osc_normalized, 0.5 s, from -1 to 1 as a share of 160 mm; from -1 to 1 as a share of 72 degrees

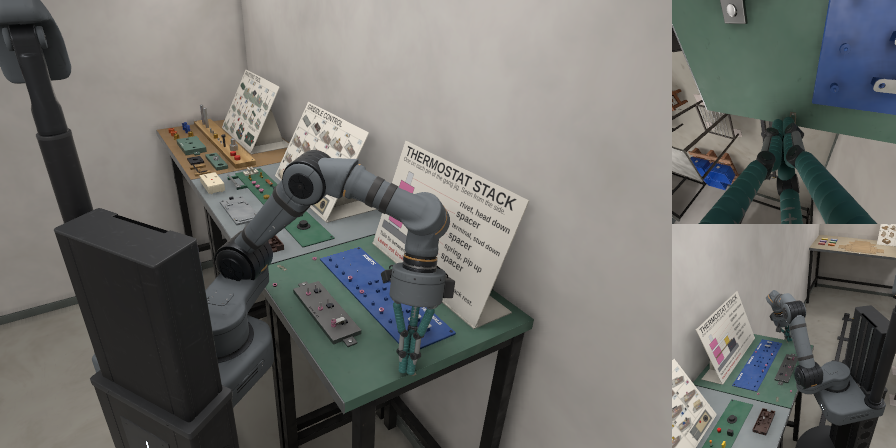R 166 -390 16, -33 -7 -94, 92 21 -34, 2. Base. Camera -506 -617 713, 76 43 -48, 49 -87 -1

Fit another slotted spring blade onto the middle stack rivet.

[-0.011, -0.039, 0.073, -0.003, -0.071, -0.048, 1.00, 0.000, 0.000, 0.000]
